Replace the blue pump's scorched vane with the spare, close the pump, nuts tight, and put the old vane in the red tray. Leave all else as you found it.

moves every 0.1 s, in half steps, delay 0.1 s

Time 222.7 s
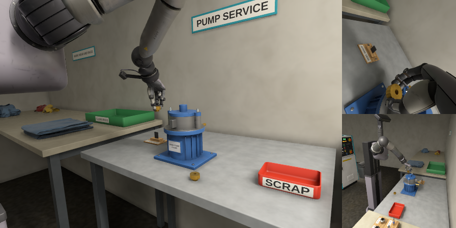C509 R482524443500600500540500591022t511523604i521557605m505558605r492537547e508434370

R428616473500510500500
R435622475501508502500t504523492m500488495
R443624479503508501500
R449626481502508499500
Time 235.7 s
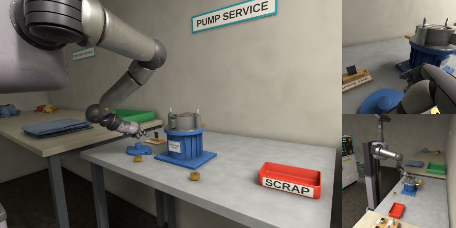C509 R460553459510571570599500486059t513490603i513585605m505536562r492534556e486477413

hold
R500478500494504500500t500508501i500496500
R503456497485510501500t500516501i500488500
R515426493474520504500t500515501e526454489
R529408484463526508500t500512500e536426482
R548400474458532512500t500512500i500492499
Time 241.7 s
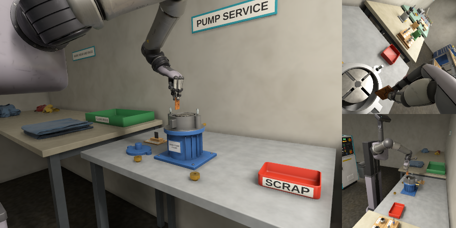C509 R504512430502600502575500434000t512534605i513546606m505537556r492535550e506438380

R590530409526536470500
R598540415521530474500
R600546421515526476500
R601548423513524477500
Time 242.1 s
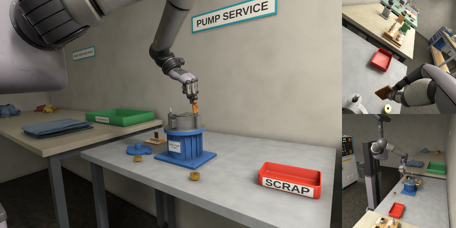C509 R519516415521597515559500420000t512534605i513546606m505537556r492535550e510438365

R603550424511522477500
R605554428512520479500e510544442
R605556430510520480500
R603558430508520480500
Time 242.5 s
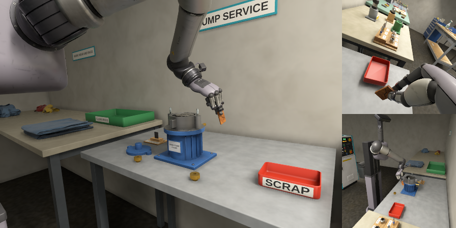C509 R534523405533592519549500413000t512534605i513546606m505537556r492535550e513444354

R604560432508520479500
R603564435508520479500
R601566437509522476500
R598568440508524474500
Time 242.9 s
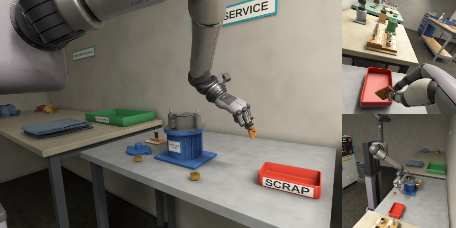C509 R553533393545587519539500408000t512534605i513546606m505537556r492535550e514451350

R589570445508524472500
R567566461506524473500
R542558476507520477500
R518538490505514484500
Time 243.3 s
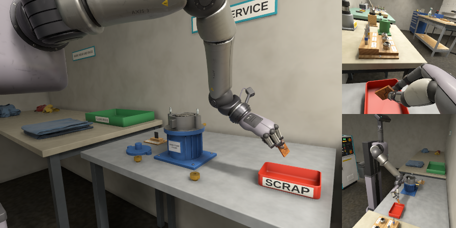C509 R571546382561578515524500403000t512534605i513546606m505537556r492535550e515459355

R505518496
hold
hold
hold
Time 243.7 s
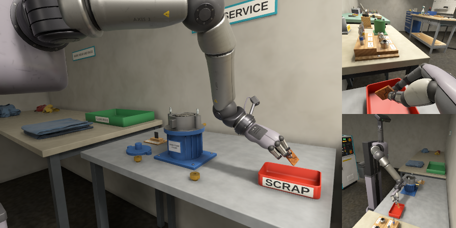C509 R574551381567573513518500402000t512534605i513546606m505537556r492535550e515464359

hold
hold
R498496501
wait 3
R495512497498500501500
R494526496
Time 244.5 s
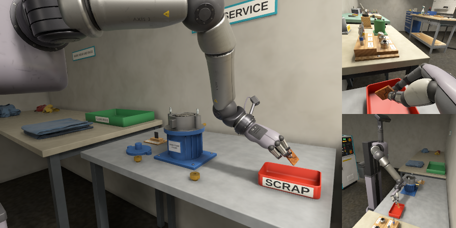C509 R574551381567573513518500402000t512534605i513546606m505537556r492535550e515464359

R494534496
R495534497
R496532499
R497530499
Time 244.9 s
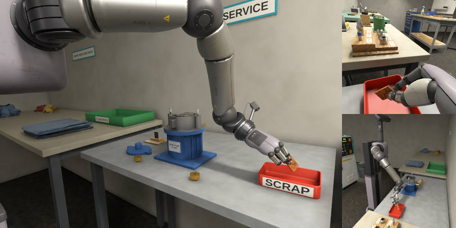C509 R574556380567573512518500402000t512534605i513546606m505537556r492535550e515467361

R498528501
R498524501
R498516501
hold
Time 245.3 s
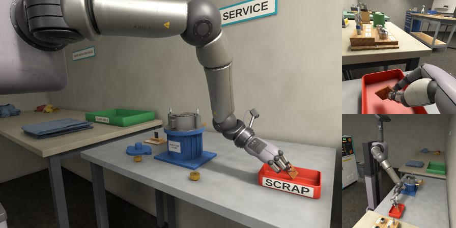C509 R573561380567573512518500402000t512534605i513546606m505537556r492535550e515470363

hold
hold
hold
Rt501504499i501496499
Rt500499500i500499500
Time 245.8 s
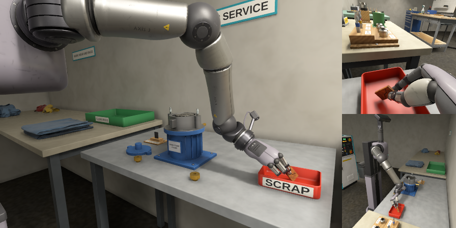C509 R573562380567573512518500402000t512534605i513546606m505537556r492535550e515471364

Rt500498500i500501500
Rt500497500i500503500
Rt500497500i499504500
Rt500493499i499508499m500500502r500500501
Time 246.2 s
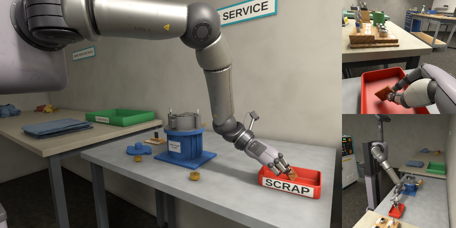C509 R573562380567573512518500402000t512532605i513547606m505537556r492535550e515471364

Rt500493499i499506499m500501503r500499503
R498494501i500504499m500501503r500499504
R498480501i500501500m500501503r500499504
R498462501t501499500
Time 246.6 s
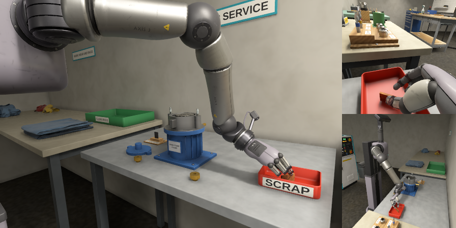C509 R573562380567573512518500402007t512526604i513554605m505537558r492534552e515471364

R499446503
R496438508m500500501
R493434536
R488434567498498501500
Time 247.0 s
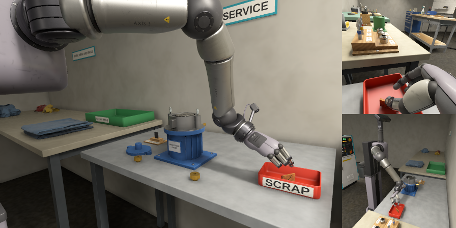C509 R573555381567573512518500402010t513524604i513554605m506538561r492534555e515466361

R484438600498480507500m500499501e499472521
R479444616496460514500e497466518
R473450623494444519500
R467454624492436520500
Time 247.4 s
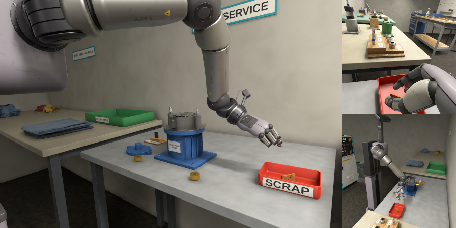C509 R572546392565575515524499403009t513524604i513554605m506537562r492534555e515460363

R462460626489434518500
R456464628489434518500
R451470628487436517500
R444474626486438515500
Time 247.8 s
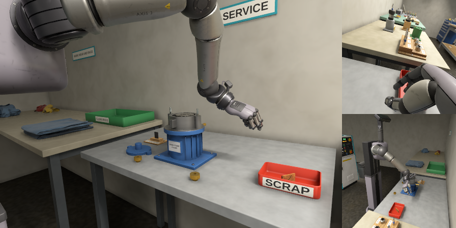C509 R565539416545583533560499420009t513524604i513554605m506537562r492534555e514454367

R440478625485440513500
R435482622485442511500
R431486622485442511500
R425490619484442509500
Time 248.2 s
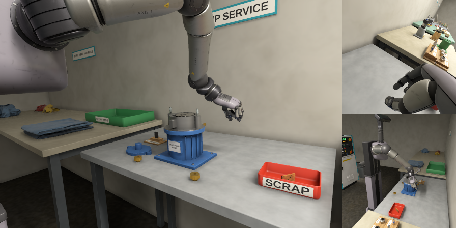C509 R555535437525589538584499446009t513524604i513554605m506537562r492534555e512451376

R420494617484442508500
R415498612481440506500e476504561
R410500610480440504500
R404506605480440502500
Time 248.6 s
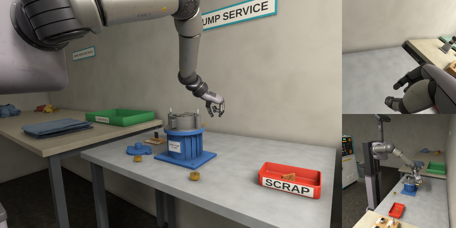C509 R542534456509594534597500476009t513524604i513554605m506537562r492534555e508450386

R399508603482440502500
R395514598481440500500
R391516593480438498500
R388520587480436496500
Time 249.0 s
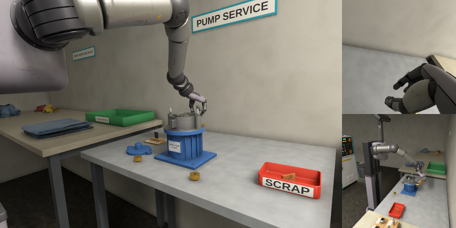C509 R525536473497597524599500511009t513524604i513554605m506537562r492534555e502451397

R384524582481432494500
R380528577480430490500
R378532570479426488500
R375534562480424485500
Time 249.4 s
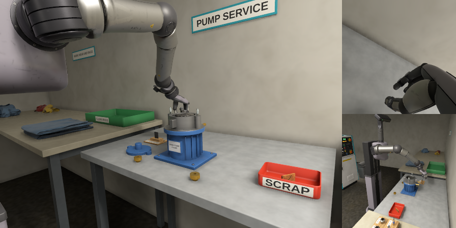C509 R506540487494599510588500547009t513524604i513554605m506537562r492534555e493455408

R378538553486442488500
R387540541493464492500
R414542528497484497500
R444540516
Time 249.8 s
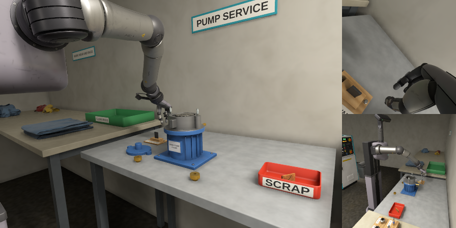C509 R487547496499600500567500575009t513524604i513554605m506537562r492534555e483460416

R475528506
hold
hold
hold
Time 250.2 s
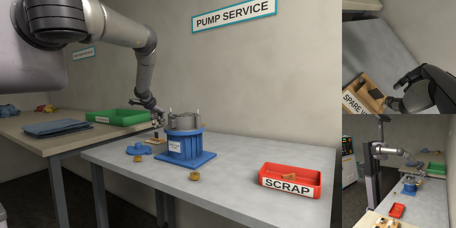C509 R480552498500600499565501576009t513524604i513554605m506537562r492534555e479465419

hold
R496510501502496499500
R492524502502494499500
R492532502502494499500
R494534500
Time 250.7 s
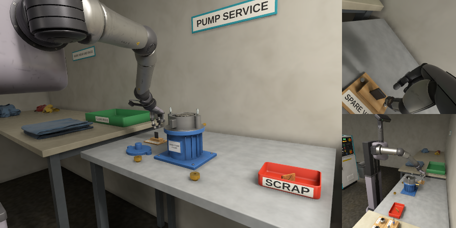C509 R480553498500600500564500577009t513524604i513554605m506537562r492534555e478466419

R497530499
R497524499
R500514500
hold
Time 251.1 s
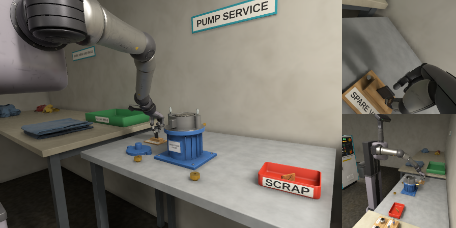C509 R479559498500600500562500578009t513524604i513554605m506537562r492534555e477471419

R497502499
R497500499
hold
hold
hold
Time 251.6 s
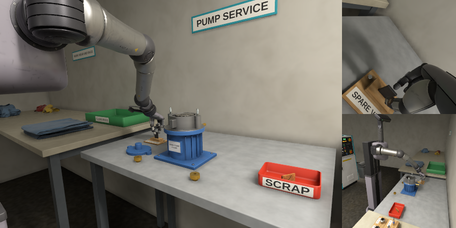C509 R479560498500600500562500578009t513524604i513554605m506537562r492534555e477472420

Rt500504500i500495500
hold
Rt500504500i501494500
Rt500504500i501494500
Rt500504500i501494500
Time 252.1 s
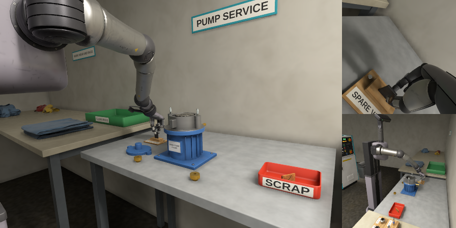C509 R479560498500600500562500578003t513528604i513550606m506537562r492534555e477472420

Rt500504500i501494499
Rt500504500
Rt500502499
Rt500506498i500494498m500500499r500500499
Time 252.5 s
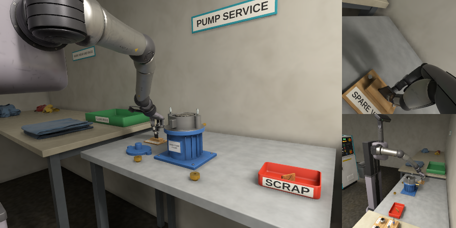C509 R479560498500600500562500578000t513531605i514545606m506537562r492534555e477472420

Ri501493498m500500497r500500497
R499496498
R499484498m500500497
R499468498m500500497r500500498
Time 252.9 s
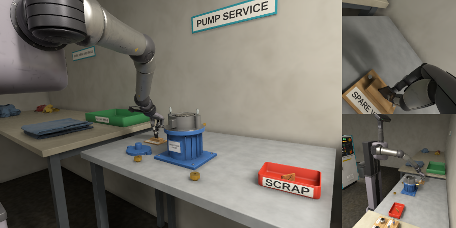C509 R479560498500600500562500578000t513531604i514544606m506537559r492534552e477472420

R497456499
R497448499
R501444491t501506498m500500499r500501499
R506436479500502500500
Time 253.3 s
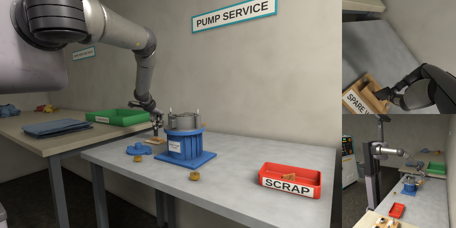C509 R479553498500600500562500578000t512531604i514544606m506537557r492534551e478467419

R514422460500520500500e534428474
R520406441502540499500e532416470
R524398427501558497500e528410463
R528394417501570497500
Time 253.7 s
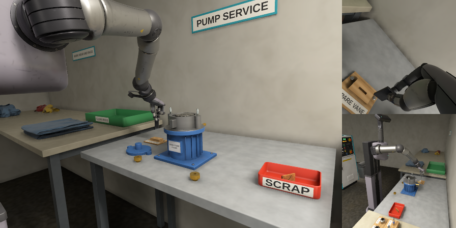C509 R482540491500600501572499569000t513531604i514544606m506537556r492535550e483455416

R529396410501574497500
R532400405501576497500
R535406400501576497500
R535410396501576496500
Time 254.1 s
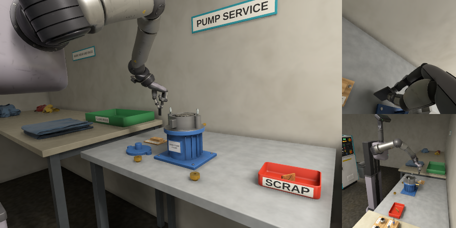C509 R487523477502600502594498535000t513531604i514544606m506537556r492535550e487441409

R538418393501578496500
R539424388501580496500
R540434384499586496500
R541444381499592496500
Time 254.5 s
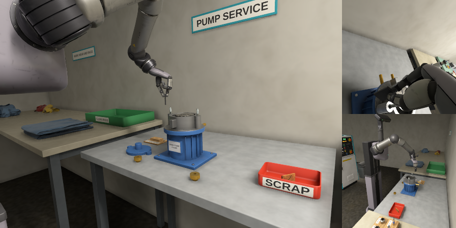C509 R494510459505600502599496491000t513531604i514544606m506537556r492535550e490430400

R543460381499602496500
R540474386499606496500
R534492405497580497500
R523504429t502505498r500501499
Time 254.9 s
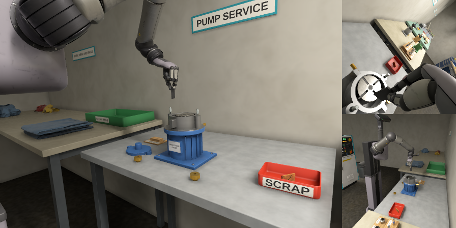C509 R500504442506600500583495445000t513531604i514544606m506537556r492535550e493426391

R513508458
hold
hold
hold
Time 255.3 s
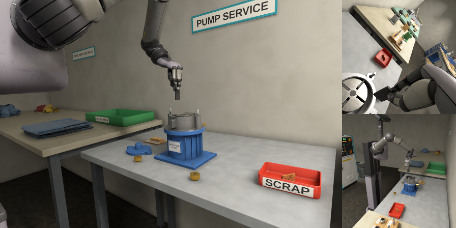C509 R504505433507600497571493430000t513531604i514544606m506537556r492536549e496426387

hold
R498518501495500497500
R498536501492500494500
R496552501492500494500
R499556503494500496500
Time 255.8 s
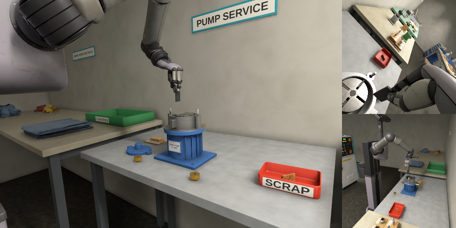C509 R504506433507600496571492430000t513531604i514544606m506537556r492536549e496427389

R498550501
R497540499
R497524499
hold
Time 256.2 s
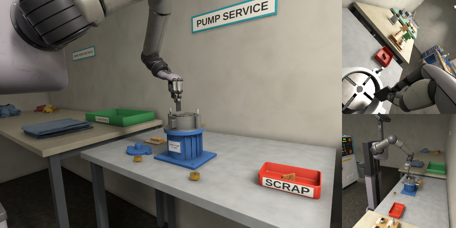C509 R504516433510599492571488430000t513531604i514544606m506537556r492536549e496432394

hold
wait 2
R498500501
R496502501
R496506501
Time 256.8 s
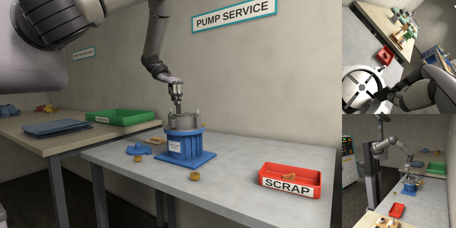C509 R504518433510599493571488430000t513531604i514544606m506537556r492536549e496433394

R496508501
R497510499
R497510499
R497510499
